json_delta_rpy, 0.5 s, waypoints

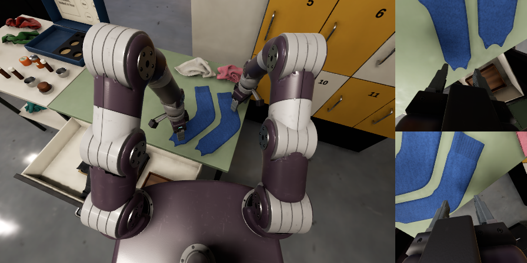R 529 -195 212, 11 2 -99, 64 -77 6, 60. L 386 80 211, 1 1 -100, -94 -35 -1, 60. Base. Head 0 60. Camera 9 -1 864, 50 0 -87, 0 -100 0

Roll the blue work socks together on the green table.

{"right": {"position": {"x": 65.1, "y": 31.4, "z": -39.8}, "rotation": {"roll": 5.3, "pitch": -2.9, "yaw": -28.0}}, "left": {"position": {"x": -12.3, "y": -118.3, "z": -41.0}, "rotation": {"roll": -0.8, "pitch": 0.2, "yaw": 16.3}}}
